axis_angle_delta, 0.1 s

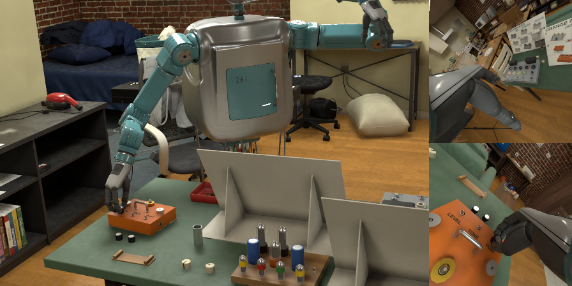R 319 -578 67, 0 -1 -100, 58 -81 0, 15, tips 15 31 124, 23 61 125, 6 62 125. L 415 315 492, 0 0 -100, -100 0 0, 96, tips 15 12 123, 21 -106 124, 4 -106 125. Base. Camera 1996 -953 807, -88 37 -31, 41 91 -6

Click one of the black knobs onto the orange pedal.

right position: 0.0 0.0 0.2; gripper: 0.0; thumb: 0.1 1.0 -0.3; index: -0.1 -0.6 -0.1; middle: 0.0 -0.4 -0.1
left position: 0.0 0.0 0.0
base: 0.0 0.0 0.0
